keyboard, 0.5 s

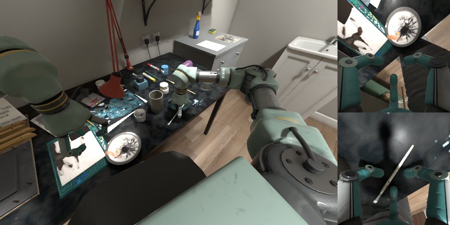R 61 521 472, 0 100 0, 84 0 -54, 46, tips 0 -32 133, 27 15 133, -26 15 133. L -251 337 187, 0 100 0, 89 0 46, 46, tips 0 31 133, 27 -15 133, -27 -15 132. Base. Head -28 48. Camera 1277, 0 75 67, 100 0 0

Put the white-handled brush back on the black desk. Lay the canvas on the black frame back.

R> a7 r85 s13 i1 q10 j2 x1 L> x1
